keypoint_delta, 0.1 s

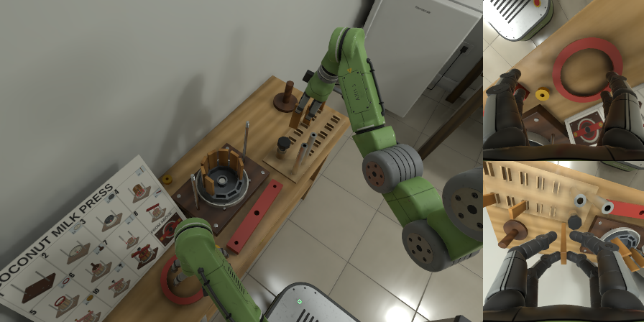R 234 685 634, -16 98 9, -40 2 -92, 18, tips 18 -17 147, 18 17 147, -18 10 145, -18 -10 145. L -65 865 190, 0 100 0, -96 0 -28, 126, tips 18 74 147, 18 -74 146, -18 -74 147, -18 74 146. Base. Camera 928, 4 84 54, 100 -5 0

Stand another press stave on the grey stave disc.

R472510455495500490505499495t500500500i500500500m500484492r500516492 L500500500500500500500500500t500500500i500500500m500500499r500500500 B500500500
